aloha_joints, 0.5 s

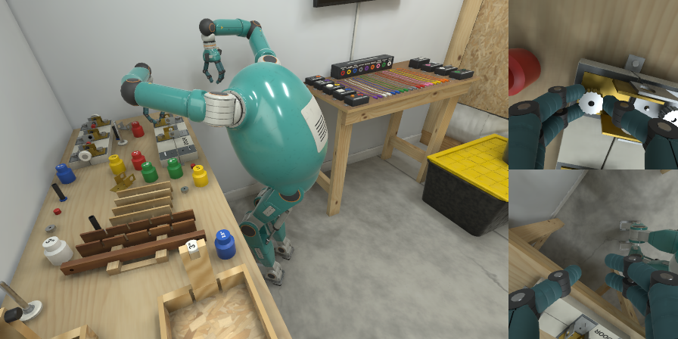R joints 132 85 -72 127 -57 97 75, 355 -201 1062, 0 0 -100, -100 1 0, 25, tips 0 -22 145, 12 20 147, -12 20 147. L joints 119 37 -80 69 -81 90 -65, 583 28 924, 0 0 -100, -55 -84 0, 17, tips 0 17 145, 12 -17 147, -12 -16 147. Torso joints 401. Base. Camera -387 948 1443, 36 -73 -57, -92 -40 -7
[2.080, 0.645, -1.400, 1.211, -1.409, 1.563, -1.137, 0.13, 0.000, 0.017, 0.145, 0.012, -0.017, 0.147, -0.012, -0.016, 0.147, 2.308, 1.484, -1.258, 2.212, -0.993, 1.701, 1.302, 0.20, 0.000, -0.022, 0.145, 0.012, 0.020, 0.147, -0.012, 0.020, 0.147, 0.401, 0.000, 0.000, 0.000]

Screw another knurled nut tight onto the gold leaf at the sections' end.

[2.072, 0.644, -1.399, 1.215, -1.415, 1.558, -1.187, 0.01, 0.000, 0.008, 0.142, 0.012, -0.010, 0.144, -0.012, -0.008, 0.144, 2.308, 1.483, -1.258, 2.212, -0.993, 1.701, 1.302, 0.19, 0.000, -0.021, 0.145, 0.012, 0.020, 0.147, -0.012, 0.020, 0.147, 0.401, 0.000, 0.000, 0.000]
